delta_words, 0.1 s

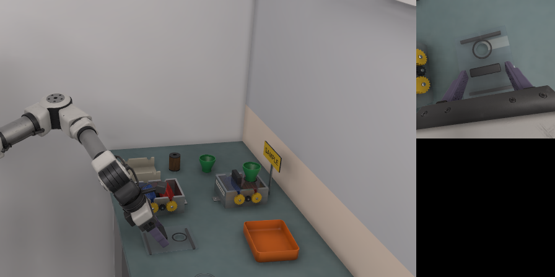R -81 824 1194, 53 84 15, 28 0 -96, 74. Base. Camera 856, 2 41 91, 100 -6 0

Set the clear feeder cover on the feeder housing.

R right 1 down 2 tipaway 0 B500500500
